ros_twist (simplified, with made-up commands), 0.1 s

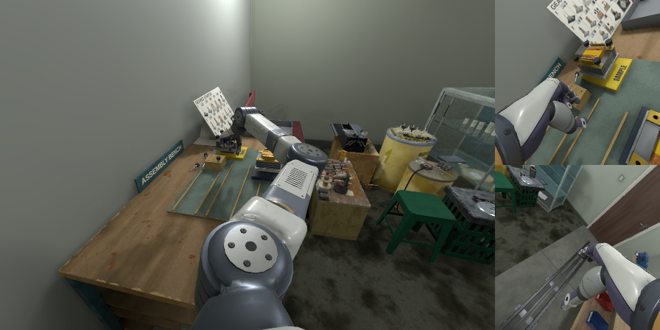R 625 1 271, 0 0 -100, 100 0 0, 96, tips 15 -12 123, 21 106 124, 4 106 125, -13 107 122, -28 104 102. L 98 915 126, 3 8 -100, 62 -78 -4, 20, tips 15 -22 125, 15 -70 126, 6 -43 74, -10 -40 67, -21 -39 60. Base. Head 83 31. Camera 61 89 552, 10 85 -52, 99 -12 0

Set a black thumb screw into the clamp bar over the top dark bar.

right_twist: {linear: {x: 0.000, y: 0.000, z: 0.000}, angular: {x: 0.00, y: 0.00, z: 0.00}}
right_gripper: {position: 0.096}
right_thumb: {thumb_x: 0.000, thumb_y: 0.000, thumb_z: 0.000}
right_index: {index_x: 0.000, index_y: 0.000, index_z: 0.000}
right_middle: {middle_x: 0.000, middle_y: 0.000, middle_z: 0.000}
right_ring: {ring_x: 0.000, ring_y: 0.000, ring_z: 0.000}
right_little: {little_x: 0.000, little_y: 0.000, little_z: 0.000}
left_twist: {linear: {x: -0.152, y: 0.065, z: -0.036}, angular: {x: -0.05, y: 0.10, z: -0.54}}
left_gripper: {position: 0.009}
left_thumb: {thumb_x: 0.010, thumb_y: -0.077, thumb_z: -0.010}
left_index: {index_x: 0.011, index_y: 0.077, index_z: -0.010}
left_middle: {middle_x: 0.002, middle_y: -0.001, middle_z: -0.020}
left_ring: {ring_x: 0.000, ring_y: 0.010, ring_z: -0.010}
left_little: {little_x: -0.002, little_y: -0.010, little_z: -0.020}
cmd_vel: {linear: {x: 0.000, y: 0.000}, angular: {z: 0.00}}
head: {pan: 0.00, tilt: 0.00}
